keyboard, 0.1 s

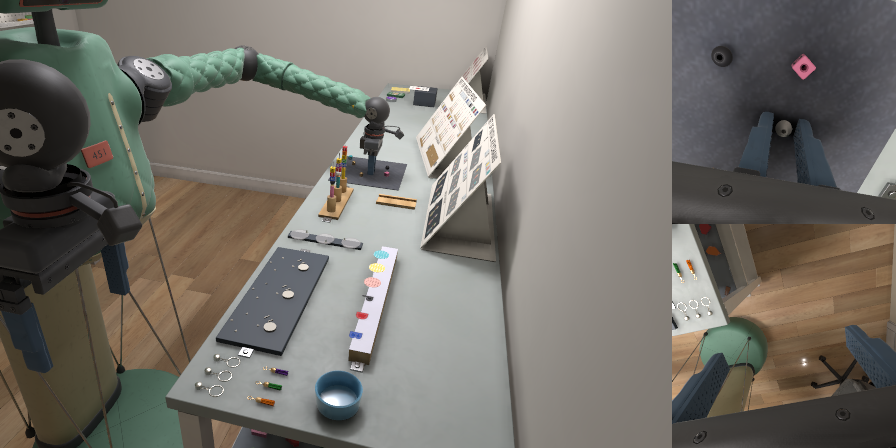R -244 334 388, 0 100 0, -23 0 -97, 110. L 152 649 1571, 0 100 0, -24 0 -97, 21. Base. Camera 1526, 2 48 87, 100 -4 0

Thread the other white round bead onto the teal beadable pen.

L> a1 i1 x12
